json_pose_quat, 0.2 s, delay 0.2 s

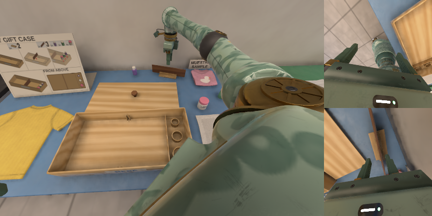R 558 -579 113, -1 1 -100, 44 -90 -1, 40. L 381 198 232, 1 0 -100, -1 -100 0, 110. Base. Head -48 52. Camera 148 -56 490, 41 -46 -79, -74 -67 0
{"right": {"position": [0.558, -0.579, 0.113], "rotation": [0.004, -0.974, -0.229, 0.006], "gripper": 0.040}, "left": {"position": [0.381, 0.198, 0.232], "rotation": [0.000, -1.000, 0.004, -0.004], "gripper": 0.110}, "base": [0.000, 0.000, 0.000], "head": [-0.838, 0.908]}

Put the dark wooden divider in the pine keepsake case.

{"right": {"position": [0.561, -0.581, 0.103], "rotation": [0.001, -0.974, -0.228, 0.004]}, "left": {"position": [0.380, 0.198, 0.232]}, "head": [-0.836, 0.908]}
